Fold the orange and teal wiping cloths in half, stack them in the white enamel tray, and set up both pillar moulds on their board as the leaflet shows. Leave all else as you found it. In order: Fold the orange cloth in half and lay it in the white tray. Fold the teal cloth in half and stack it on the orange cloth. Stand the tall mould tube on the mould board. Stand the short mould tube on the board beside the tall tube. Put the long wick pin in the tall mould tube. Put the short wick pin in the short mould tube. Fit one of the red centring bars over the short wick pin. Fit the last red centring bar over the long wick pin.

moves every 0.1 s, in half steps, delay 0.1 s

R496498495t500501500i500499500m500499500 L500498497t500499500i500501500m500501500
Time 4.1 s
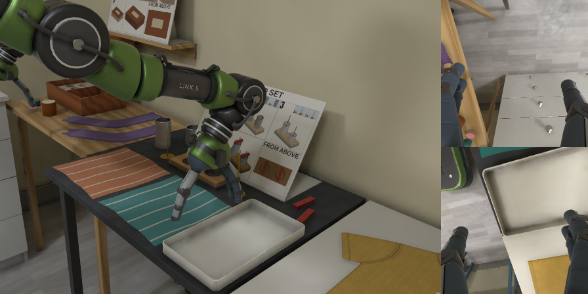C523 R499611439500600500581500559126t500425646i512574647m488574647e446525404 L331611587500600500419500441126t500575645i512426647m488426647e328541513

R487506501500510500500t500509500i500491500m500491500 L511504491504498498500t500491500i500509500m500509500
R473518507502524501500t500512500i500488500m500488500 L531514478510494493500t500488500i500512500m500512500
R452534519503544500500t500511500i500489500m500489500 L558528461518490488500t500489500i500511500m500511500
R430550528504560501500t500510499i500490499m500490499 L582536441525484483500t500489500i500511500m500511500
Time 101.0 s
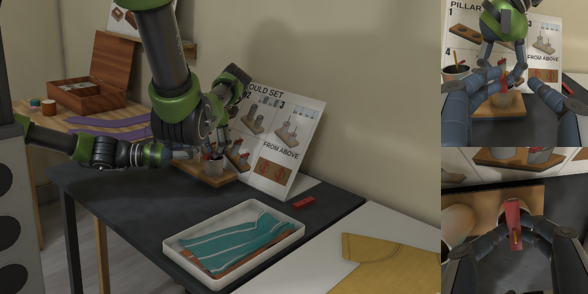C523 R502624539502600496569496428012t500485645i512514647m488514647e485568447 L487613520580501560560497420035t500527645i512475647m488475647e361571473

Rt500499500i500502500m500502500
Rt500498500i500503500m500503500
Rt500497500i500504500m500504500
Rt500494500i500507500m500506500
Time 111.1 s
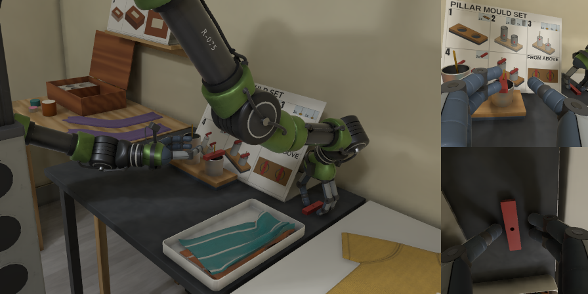C523 R571644499501600499564498423035t500475645i512527647m488526647e515561438 L487613520580501560560497420035t500527645i512475647m488475647e361571473

Rt500512497i500491498m500491498
Rt500511497i500491498m500491498
R497498500
Rt500508497i500492498m500492498
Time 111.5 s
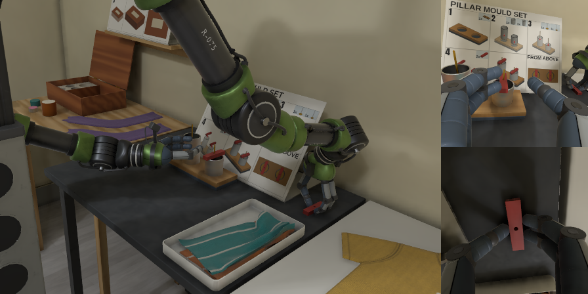C523 R571644499501600499564498423015t500486643i512518645m488518645e515561438 L487613520580501560560497420035t500527645i512475647m488475647e361571473

Rt500506498i500493499m500493499
Ri500494499
Rt500511496i500490497m500490497
Rt500512495i500489496m500489496
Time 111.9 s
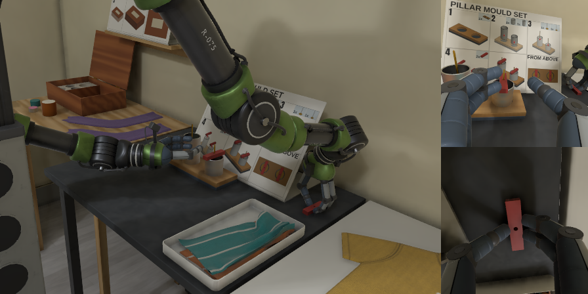C523 R571644499501600499564498423014t500486643i512517645m488517646e515561438 L487613520580501560560497420035t500527645i512475647m488475647e361571473

Rt500513495i500488496m500488496
Rt500513495
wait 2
R497496500
R499490499
R499480499
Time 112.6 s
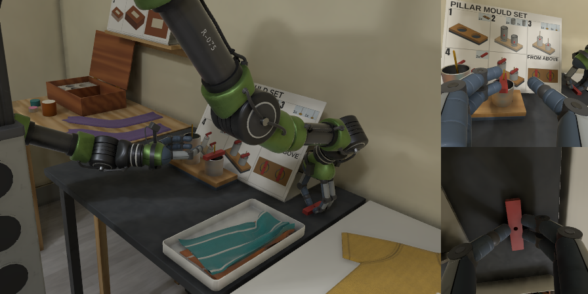C523 R571643499501600499564498423013t500487643i512516645m488516646e515561438 L487613520580501560560497420035t500527645i512475647m488475647e361571473

R499470499
R499468499
hold
hold
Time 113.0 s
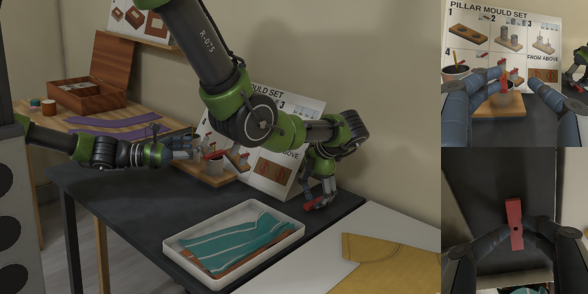C523 R571639499501600499564498423013t500487643i512516645m488516646e513562437 L487613520580501560560497420035t500527645i512475647m488475647e361571473

R499494499
hold
hold
R489476500
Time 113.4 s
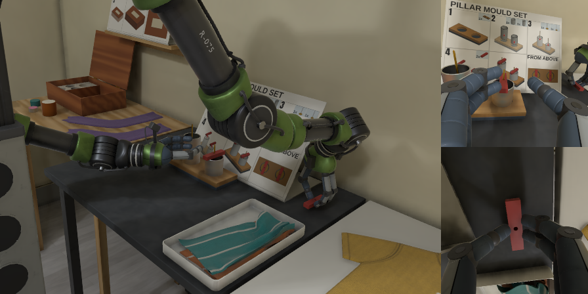C523 R571639499501600499564498423013t500487643i512516645m488516646e513562437 L487613520580501560560497420035t500527645i512475647m488475647e361571473

R477452503
R449428512
R424418521
R402418533
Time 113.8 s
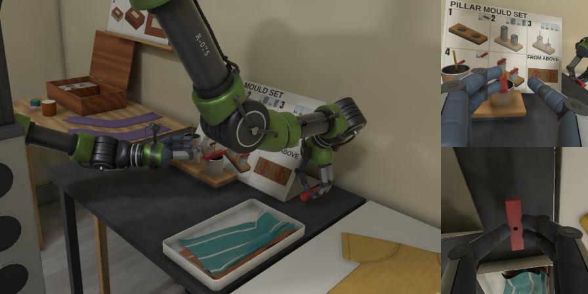C523 R565630501501600499564498423013t500487643i512516645m488516646e507566435 L487613520580501560560497420035t500527645i512475647m488475647e361571473

R391426545
R386436555500498500500
R387444563
R388450570499496501500
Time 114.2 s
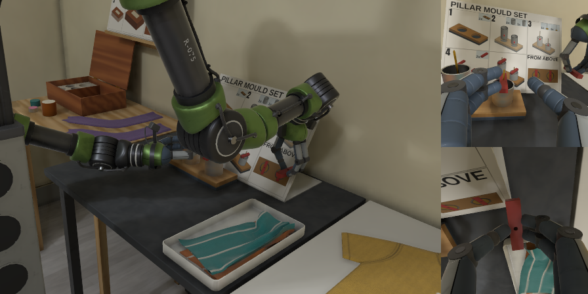C523 R547619509502600499564498424013t500487643i512516645m488516646e498570434 L487613520580501560560497420035t500527645i512475647m488475647e361571473

R390452574
R390454577497496500500
R388456579
R390456580
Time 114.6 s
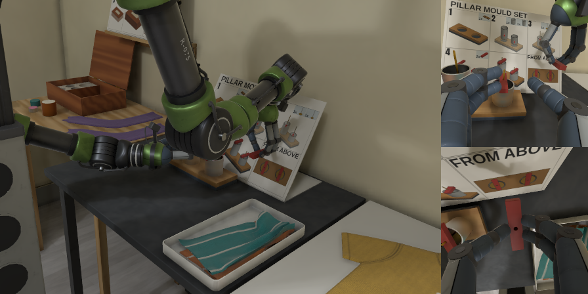C523 R530611521502600497566497425013t500487643i512516645m488516646e493570439 L487613520580501560560497420035t500527645i512475647m488475647e361571473

R390458580500498500500
R391458581500496500500
R390460580500496500500
R390462580500496500500
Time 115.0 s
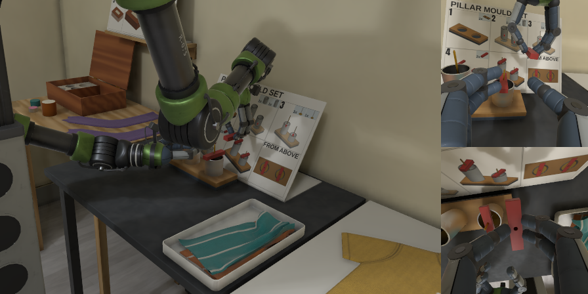C523 R512605535503600496567496426013t500487643i512516645m488516646e488567447 L487613520580501560560497420035t500527645i512475647m488475647e361571473

R390466580
R393476577500496500500
R398490574
R419508555
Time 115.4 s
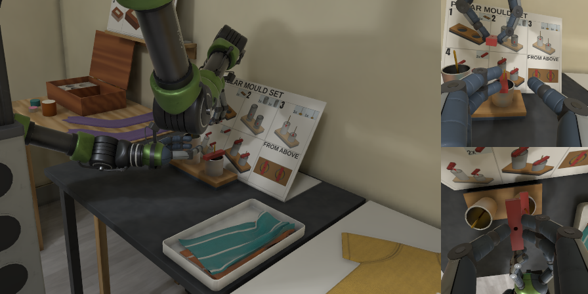C523 R494601548503600496569495427013t500487643i512516645m488516646e484563456 L487613520580501560560497420035t500527645i512475647m488475647e361571473

R444520538
R469520518
hold
hold
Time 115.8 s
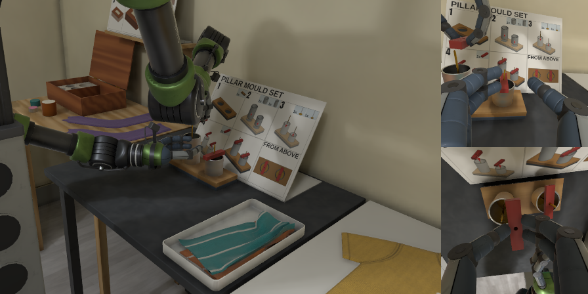C523 R487603553503600496569495427013t500487643i512516645m488516646e481562459 L486613520580501560560497420035t500527645i512475647m488475647e361571473

R500500497
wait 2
R500500500
R496500504
R493500507
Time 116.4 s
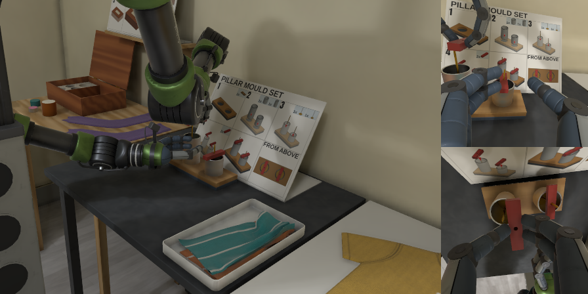C523 R487604554503600496569496427013t500487643i512516645m488516646e481562459 L487613520580501560560497420035t500527645i512475647m488475647e361571473

R489498509499498499500
R489498509
R489500509
R490500510501500499500
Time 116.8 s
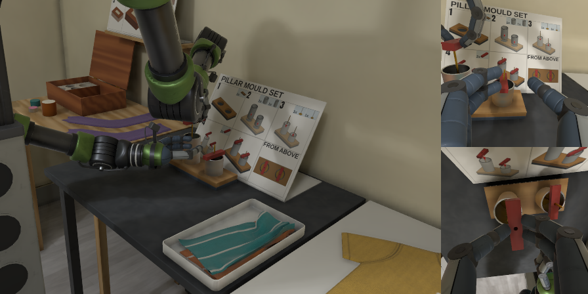C523 R485604555503600496569495428013t500487643i512516645m488516646e481560461 L487613520580501560560497420035t500527645i512475647m488475647e361571473

R492500509
R494502506
R496504501
R497508500
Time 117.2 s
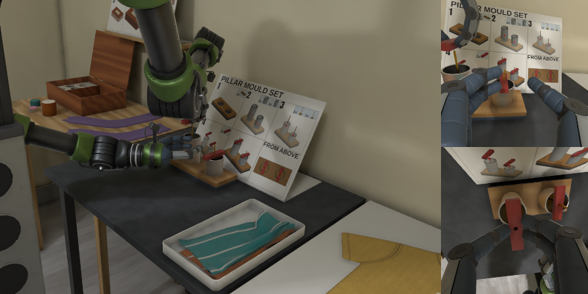C523 R484604557504600496569495428013t500487643i512516645m488516646e480560462 L487613520580501560560497420035t500527645i512475647m488475647e361571473

R499512499
R500514497
R500514497t500512495i500488495m500487495
R500514497
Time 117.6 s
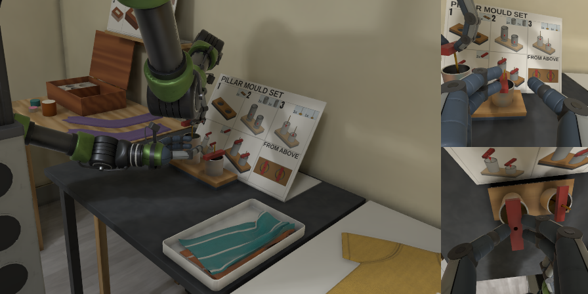C523 R484607557504600496569495428013t500487643i512516645m488516646e480560462 L487613520580501560560497420035t500527645i512475647m488475647e361571473

R500514497
R500514497
R500514497
R500514497
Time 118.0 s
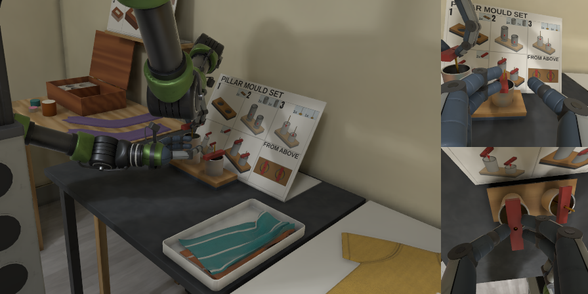C523 R484609557504600496569495428013t500486643i512516645m488516646e480560461 L487613520580501560560497420035t500527645i512475647m488475647e361571473

R500514497
R500512497
R500512497
R500512497
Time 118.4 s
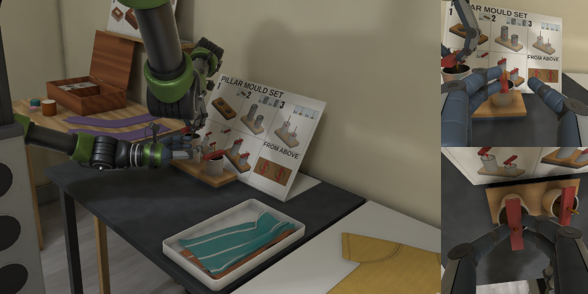C523 R484612557504600496569495428013t500486643i512516645m488516646e480560461 L487613520580501560560497420035t500527645i512475647m488475647e361571473

R500514497
R500514497
R500514497
R500514497
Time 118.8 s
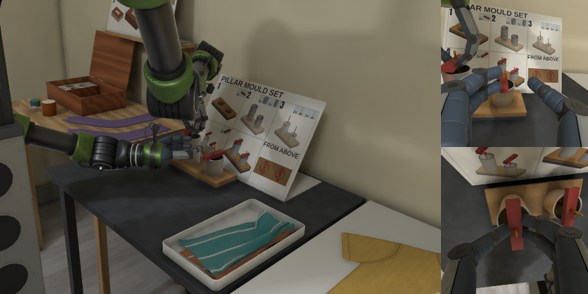C523 R484614557504600496569495428013t500486643i512516645m488516646e480560461 L487613520580501560560497420035t500527645i512475647m488475647e361571473

R500512497
R500508497
hold
hold
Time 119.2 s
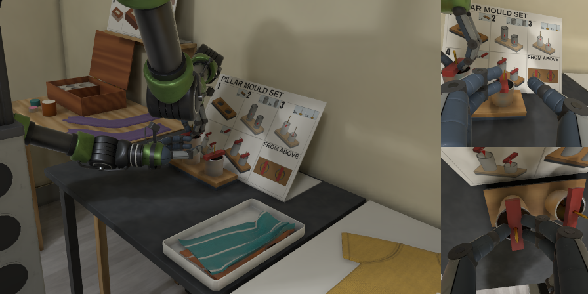C523 R484616557504600496569495428013t500486643i512516645m488516645e480560461 L487613520580501560560497420035t500527645i512475647m488475647e361571473

hold
R500500497t500506498i500494498m500494498 L490478487t500508500i500491500m500492500
Rt500501500i500499500m500499500 L478454476t500517500i500483500m500483500
Rt500499500i500502500m500502500 L464424463t500516500i500484500m500484500
R500498497t500498500i500503500m500503500 L455408454i500489500
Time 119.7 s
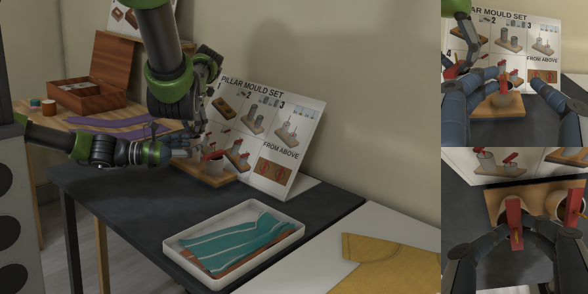C523 R484616557504600496569495428015t500485644i512517645m488517646e480560461 L485609518580502560560497420055t500537646i512465647m488465647e355569473

R500480497t500498500 L458412457
R500458497 L467428465
R499440499t500498500m500501500 L478456479
R501432499t500493501i500504501m500505501
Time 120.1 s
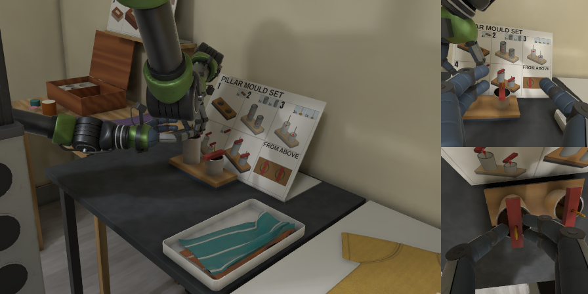C523 R484612557504600496569495428019t500483644i512519645m488519646e480560461 L478596512580502560560497420069t500544645i512457647m488458647e344563476

R501426499t500484502i500513501m500513501 L497492494m500499500
R500418497t500477502i500521501m500521501
R500402497t500480501i500520500m500519500
R499386499t500487500i500513500
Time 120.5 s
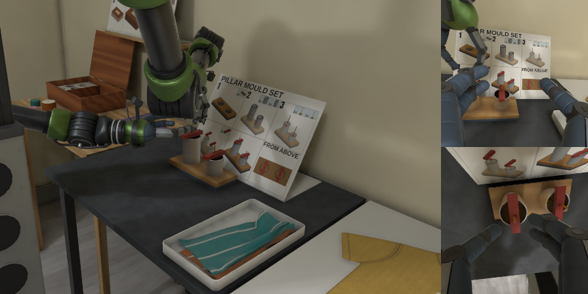C523 R484600557504600496569495428052t500465646i512534647m488534647e480559463 L478594511580502560560497420069t500544645i512457647m488457647e344563476

R499376499
R500378497
R499400496
R501424496
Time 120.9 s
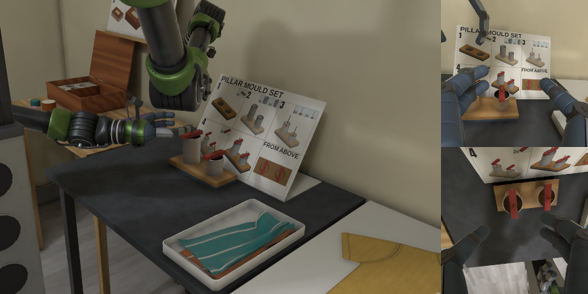C523 R484581557504600497569495428069t500456645i512542647m488542646e481555467 L478594512580501560560497420069t500544645i512457647m488457647e344563476

R500456497
R500476497
hold
hold
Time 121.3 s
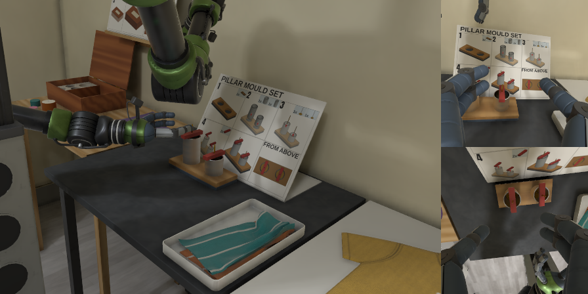C523 R484574557504600496569495428069t500456645i512543647m488543646e481554469 L478594512580501560560497420069t500544645i512457647m488457647e344563476

hold
hold
hold
R501498496 L501500496
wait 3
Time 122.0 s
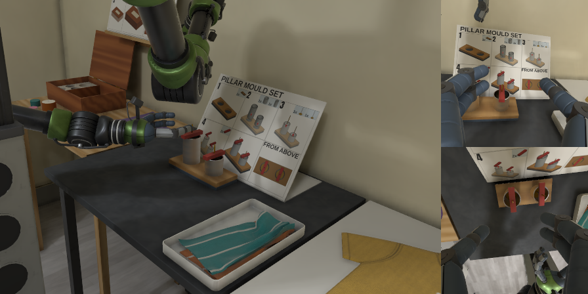C523 R484574557504600496569495428069t500456645i512543647m488543646e481554469 L478594511580502560560497420069t500544645i512457647m488457647e344563476

L500498494
hold
hold
hold
L500500497
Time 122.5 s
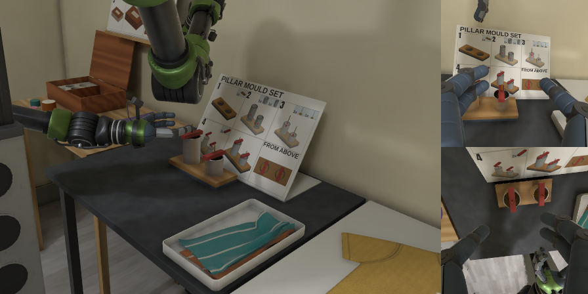C523 R484574557504600496569495428069t500456645i512543647m488543646e481554469 L478594511580501560560497420069t500544645i512457647m488457647e343563477

hold
hold
hold
hold
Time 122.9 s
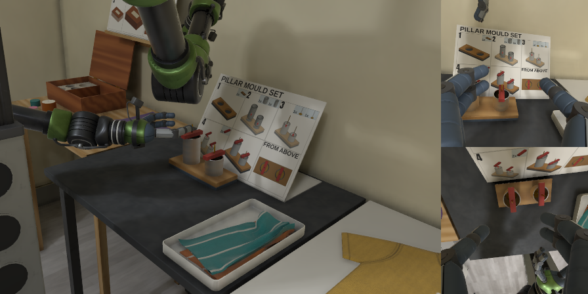C523 R484574557504600496569495428069t500456645i512543647m488543646e481554469 L478594511580501560560497420069t500544645i512457647m488457647e344563477

hold
hold
hold
hold
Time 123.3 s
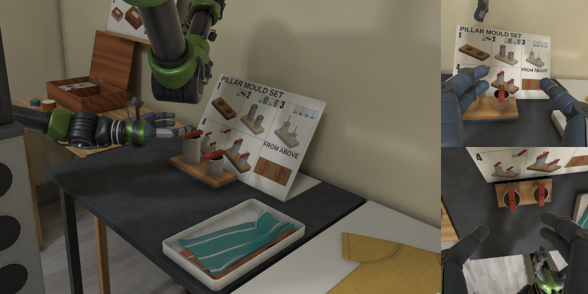C523 R484574557504600496569495428069t500456645i512543647m488543646e481554469 L478594511580501560560497420069t500544645i512457647m488457647e344563477

done
